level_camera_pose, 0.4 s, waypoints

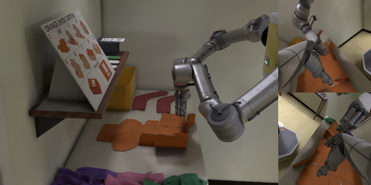R 232 687 1588, 0 100 2, -13 2 -99, 99, tips 9 -6 133, 25 108 135, 6 109 135, -11 109 131. L 212 612 1429, 0 100 1, -13 1 -99, 101, tips 9 9 133, 24 -111 135, 7 -105 136, -13 -107 132. Base. Camera 803, 0 35 94, 100 -1 0
R558672647500600502487502401099t500500500i500500500m500500500r500500500 L553653607500600501487501401101t500500500i500500500m500500500r500500500 B500500500

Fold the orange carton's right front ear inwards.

R558672647500600502487502401096t500499500i498501500m499487498r500494500 L553653607500600501487501401103t500501500m500493499r502494499
